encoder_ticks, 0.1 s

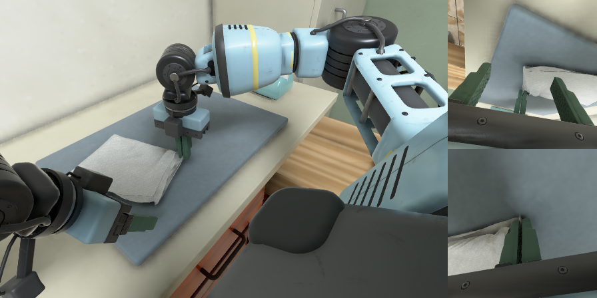R joints -43 120 69 101 -82 80 112, 515 -353 926, 3 3 -100, -96 -28 -4, 2. L joints 108 6 -74 102 -107 74 -164, 435 -152 981, 13 -55 -83, 98 22 1, 80. Torso joints 387. Head -52 40. Camera 174 -67 1300, 47 -61 -64, -79 -61 0
1556,3409,2828,3198,1114,2964,3323,2,3280,2115,1211,3209,835,2891,181,80,387,1453,2500

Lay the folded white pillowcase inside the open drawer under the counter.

1565,3383,2820,3172,1118,2972,3241,0,3280,2115,1211,3209,835,2891,181,80,387,1453,2500
